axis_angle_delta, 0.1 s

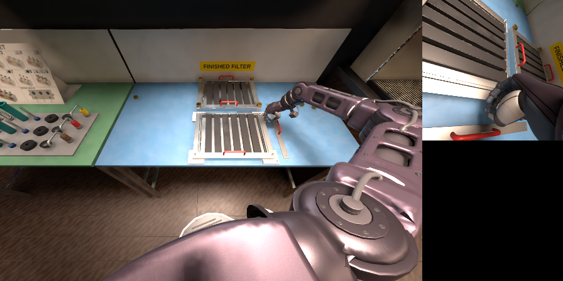R 451 -461 61, -12 -23 -97, 77 59 -23, 1, tips 14 37 100, 19 50 104, 5 50 103, -8 34 54, -18 33 49. Base. Head -20 56. Camera 117 -28 575, 53 -19 -83, -34 -94 0

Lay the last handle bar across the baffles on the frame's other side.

position: -0.6 -3.1 -0.3; rotation: 0.04 0.09 1.00 11.1; gripper: 1.0; thumb: -0.2 -1.5 0.5; index: 0.1 0.6 0.2; middle: 0.0 0.6 0.3; ring: 0.0 0.0 0.2; little: 0.0 0.0 0.1
base: 0.0 0.0 0.0
head: 0.1 -0.1
